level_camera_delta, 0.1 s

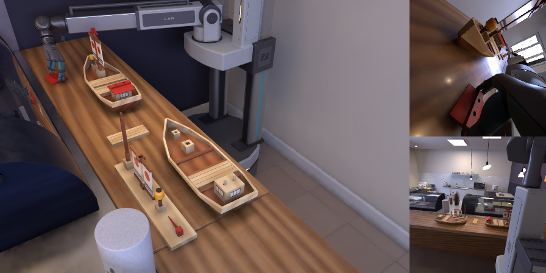R -687 763 1505, -23 94 -25, 73 0 -68, 80, tips 15 1 123, 24 96 121, 6 95 123, -8 29 70, -16 30 60. Base. Camera 787, 0 60 80, 100 0 0

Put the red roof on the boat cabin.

R500474499500500500485t501518500i499490502m500492500r500499497l500500499 B500500500
